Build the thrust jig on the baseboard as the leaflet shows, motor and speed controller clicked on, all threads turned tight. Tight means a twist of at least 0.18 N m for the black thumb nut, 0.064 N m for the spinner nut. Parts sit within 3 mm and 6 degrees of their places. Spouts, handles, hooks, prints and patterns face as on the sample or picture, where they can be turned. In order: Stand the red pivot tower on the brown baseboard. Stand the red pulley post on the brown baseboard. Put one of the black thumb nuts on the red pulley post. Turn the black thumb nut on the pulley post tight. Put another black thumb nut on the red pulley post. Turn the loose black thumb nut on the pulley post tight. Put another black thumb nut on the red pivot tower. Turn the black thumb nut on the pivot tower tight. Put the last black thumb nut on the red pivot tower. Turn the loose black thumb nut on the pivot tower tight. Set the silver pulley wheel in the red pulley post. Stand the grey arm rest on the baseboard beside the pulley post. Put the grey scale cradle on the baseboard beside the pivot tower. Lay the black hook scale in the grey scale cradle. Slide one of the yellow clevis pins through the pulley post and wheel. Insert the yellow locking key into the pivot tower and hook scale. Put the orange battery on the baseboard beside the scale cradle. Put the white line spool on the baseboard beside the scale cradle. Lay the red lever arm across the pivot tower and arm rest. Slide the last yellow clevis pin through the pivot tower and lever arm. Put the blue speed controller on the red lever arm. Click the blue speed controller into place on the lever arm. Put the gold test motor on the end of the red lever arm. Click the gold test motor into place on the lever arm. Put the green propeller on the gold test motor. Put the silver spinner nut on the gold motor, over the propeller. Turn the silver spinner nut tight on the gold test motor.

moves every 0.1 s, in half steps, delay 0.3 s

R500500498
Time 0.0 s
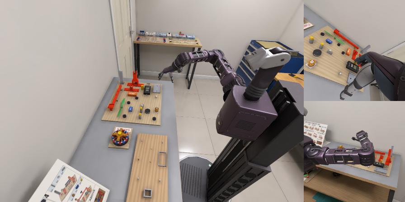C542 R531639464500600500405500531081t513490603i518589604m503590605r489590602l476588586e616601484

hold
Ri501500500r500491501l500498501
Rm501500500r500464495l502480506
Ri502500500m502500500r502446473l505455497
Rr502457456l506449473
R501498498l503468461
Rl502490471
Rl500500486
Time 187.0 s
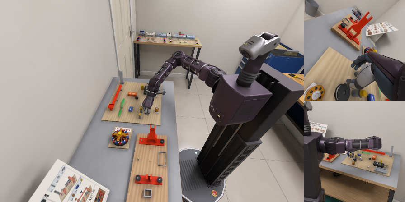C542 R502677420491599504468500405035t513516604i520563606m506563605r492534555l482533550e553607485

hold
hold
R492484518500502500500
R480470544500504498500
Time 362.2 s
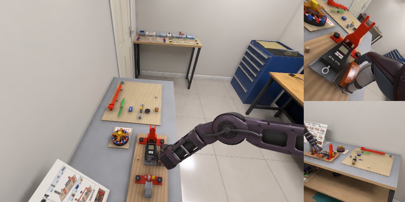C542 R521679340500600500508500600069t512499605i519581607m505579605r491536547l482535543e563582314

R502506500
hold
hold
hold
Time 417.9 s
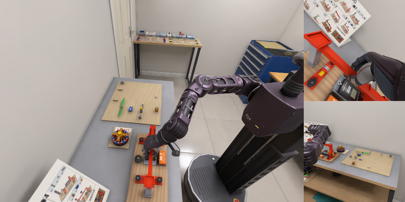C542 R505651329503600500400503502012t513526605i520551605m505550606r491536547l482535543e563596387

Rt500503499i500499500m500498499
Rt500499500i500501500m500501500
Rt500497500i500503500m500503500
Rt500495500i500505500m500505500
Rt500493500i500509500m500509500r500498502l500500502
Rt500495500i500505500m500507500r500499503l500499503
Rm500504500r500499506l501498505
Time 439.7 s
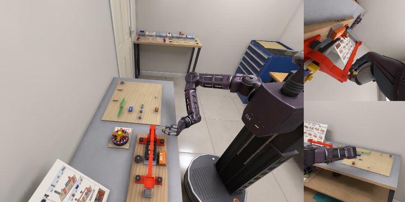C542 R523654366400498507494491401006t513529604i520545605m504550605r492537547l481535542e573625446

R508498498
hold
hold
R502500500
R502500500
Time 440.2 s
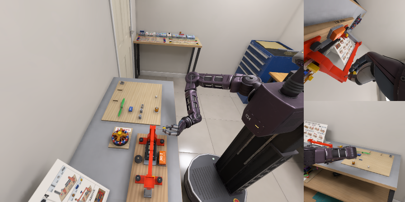C542 R524654366400498507494491401006t513529604i520545605m504550605r492537547l481535542e574625446

Rt498510496
hold
hold
hold
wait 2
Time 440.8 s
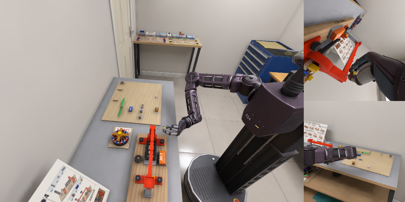C542 R524654366400498507494491401006t513529604i520545605m504550605r492537547l481535542e574625446

R499500494500500502500
R494500493501502504500
R492500494
R493500498
R496500499
R496498499
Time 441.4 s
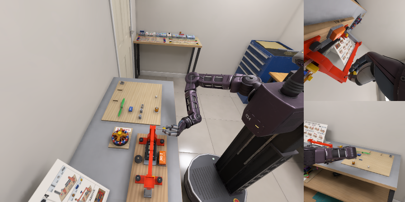C542 R524654365400497507493491401006t512529604i520545605m504550605r492537547l481535542e573626445

R495498497
R493500498
hold
R494500500
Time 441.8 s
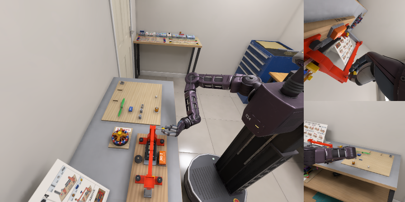C542 R522654365400496507493491401006t512529604i520545605m504550605r492537547l481535542e573626445

hold
hold
hold
R502500500
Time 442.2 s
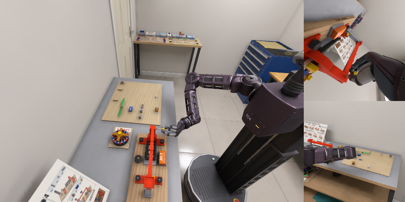C542 R522654365400496507493491401006t512529604i519545605m504550605r492537547l481535542e573626445

R508500498
R508500498
hold
hold
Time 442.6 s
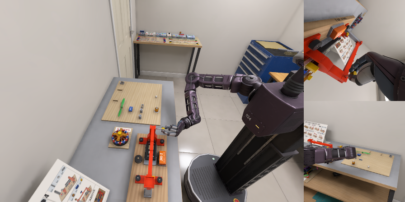C542 R523654365400496508493491401006t512529604i519545605m504550605r492537547l481535542e573626445

hold
hold
R506500499
R510500498
hold
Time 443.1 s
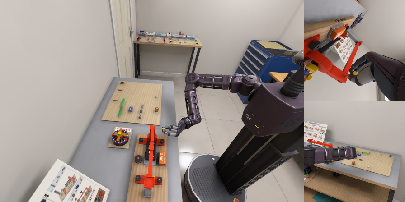C542 R523654365400496507493491401006t512529604i519545605m504550605r492537547l481535542e573626445

hold
hold
R508498498
R514496499
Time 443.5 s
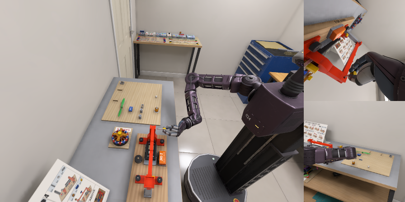C542 R524654365400496508493491401006t512529604i519545605m504550605r492537547l481535542e573626445

R518496498
R516496498
R510498498
hold
hold
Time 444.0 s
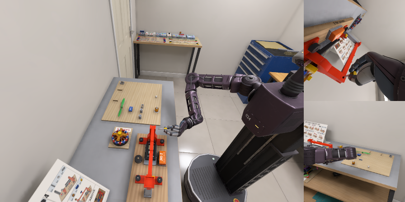C542 R526654365400496507493491401006t512529604i519545605m504550605r492537547l481535542e574627445

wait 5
R496500499499498504500
R490502500500496508500
R486504501500494510500e500498500
R486506501500494510500
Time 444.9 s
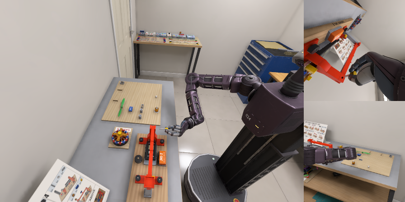C542 R527653365400496508493491401006t512529604i519545605m504550605r492537547l481535542e574627445

R488502501
R492502500501500504500
R496498499
R498500499
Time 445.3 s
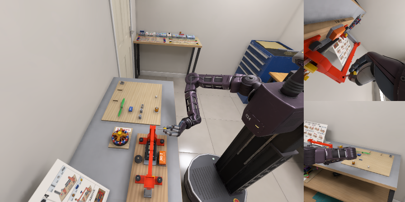C542 R524654365401490504497490401006t512529604i519545605m504550605r492537547l481535542e574627445

R500498498
hold
hold
Rt498509497i500498499
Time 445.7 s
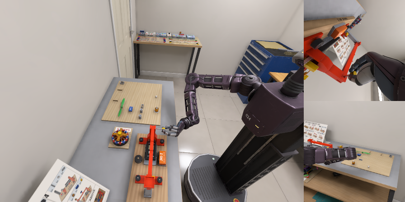C542 R523654365401489504497491400006t512529604i519545605m504550605r492537547l481535542e574627445

hold
hold
hold
hold
hold
